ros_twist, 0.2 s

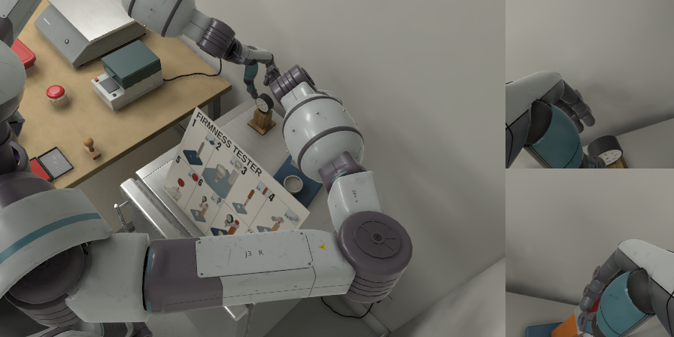R 749 -125 215, 1 1 -100, 96 -30 1, 12, tips 23 42 152, 30 60 149, 7 90 158. L 761 105 171, 3 -28 -96, -100 -9 -1, 48, tips 21 -24 153, 30 -93 155, 6 -92 155. Base. Camera 67 -531 1150, 40 37 -84, 74 -66 7

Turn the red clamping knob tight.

right_twist: {linear: {x: 0.000, y: 0.000, z: 0.000}, angular: {x: 0.00, y: 0.00, z: 0.00}}
right_gripper: {position: 0.019}
right_thumb: {thumb_x: -0.003, thumb_y: -0.027, thumb_z: -0.001}
right_index: {index_x: 0.002, index_y: 0.041, index_z: 0.007}
right_middle: {middle_x: 0.000, middle_y: 0.017, middle_z: -0.007}
left_twist: {linear: {x: 0.000, y: 0.000, z: 0.000}, angular: {x: 0.00, y: 0.00, z: 0.00}}
left_gripper: {position: 0.049}
left_thumb: {thumb_x: 0.000, thumb_y: 0.000, thumb_z: 0.000}
left_index: {index_x: 0.000, index_y: 0.000, index_z: 0.000}
left_middle: {middle_x: 0.000, middle_y: 0.000, middle_z: 0.000}
cmd_vel: {linear: {x: 0.000, y: 0.000}, angular: {z: 0.00}}
